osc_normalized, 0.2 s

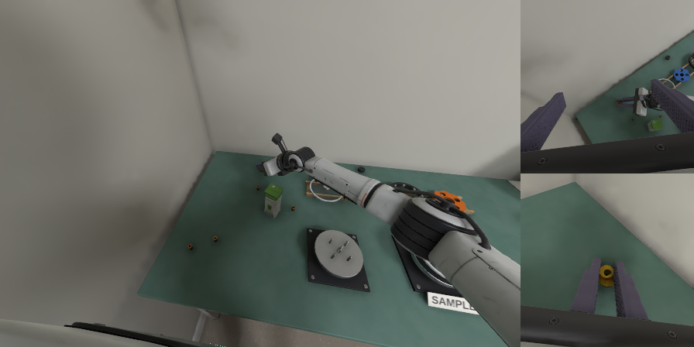R 697 94 26, 54 54 -64, 70 -71 0, 20. L 586 183 602, 57 -31 -76, -48 -88 0, 128. Base. Camera 151 13 517, 71 11 -70, 16 -99 0

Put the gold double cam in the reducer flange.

[0.001, 0.001, 0.175, 0.000, 0.000, 0.000, 0.82, 0.000, 0.000, 0.000, 0.000, 0.000, 0.000, -1.00, 0.000, 0.000, 0.000]
